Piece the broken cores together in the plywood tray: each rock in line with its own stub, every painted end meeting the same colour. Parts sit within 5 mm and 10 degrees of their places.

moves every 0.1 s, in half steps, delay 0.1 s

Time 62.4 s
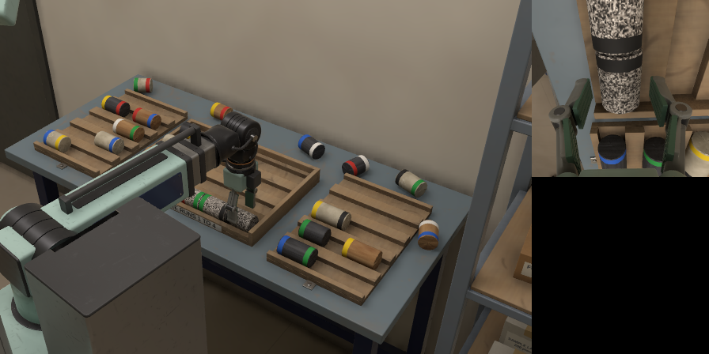C537 R484757568500600500556500583060e468702549

R406460608
R391482627
R384496636
R382500638
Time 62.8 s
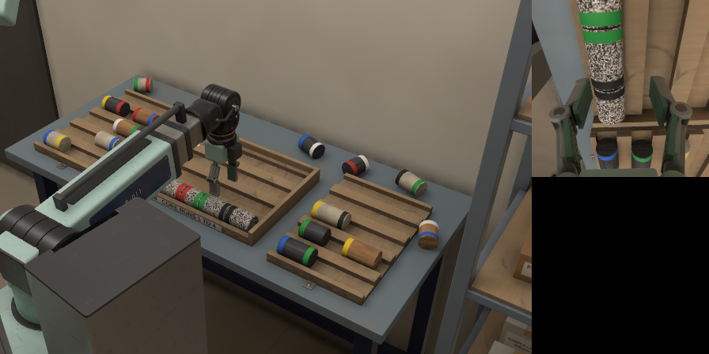C537 R468752587501600500556500583060e456697565

R382502640
R382502638
R380502638
R380502638
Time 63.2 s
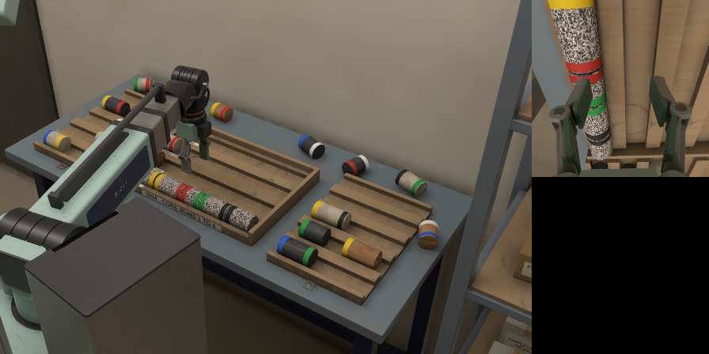C537 R449752609501600500556500583060e441697586

R380500640
R382500640
R382500638
R382502638
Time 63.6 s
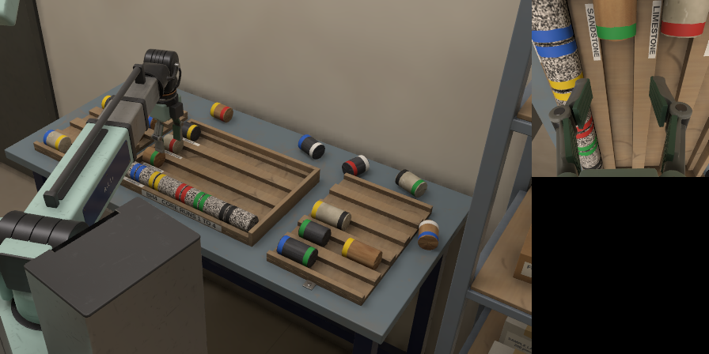C537 R432752629501600500556500583060e425697607

R382504638
R386514635
R391522627500502502500
R410528604
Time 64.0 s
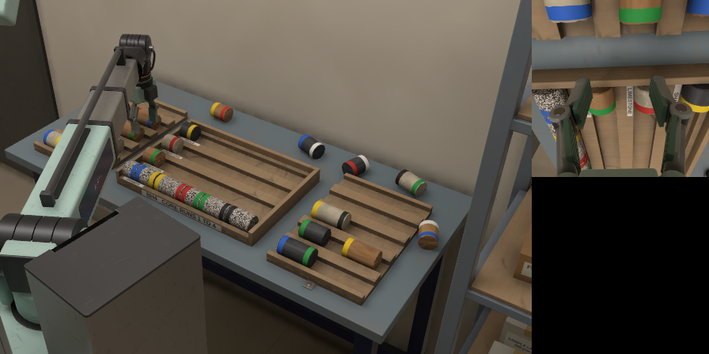C537 R413753651501600500556500583060e409698629

R432526578
R460518546
hold
hold
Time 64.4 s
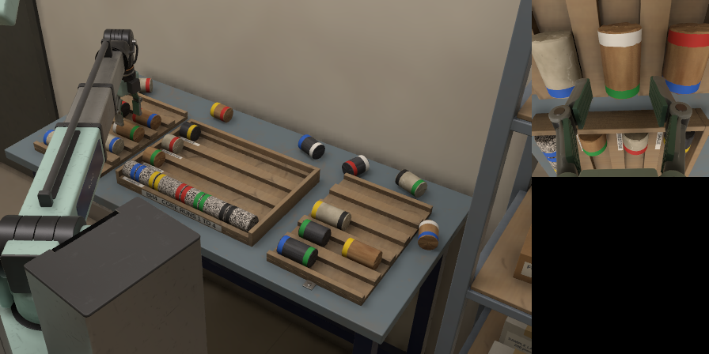C537 R402757664500600499557500582060e402701639

hold
R500500500
hold
R500512500
R500532500500498500500
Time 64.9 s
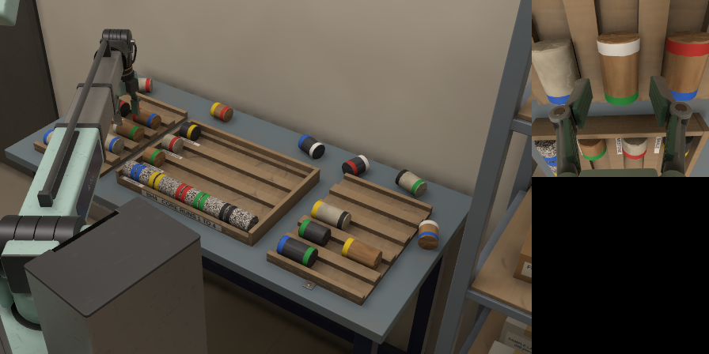C537 R402757664500600500557500582060e402701639

R500550500
R500560500
R500550500
R500530500
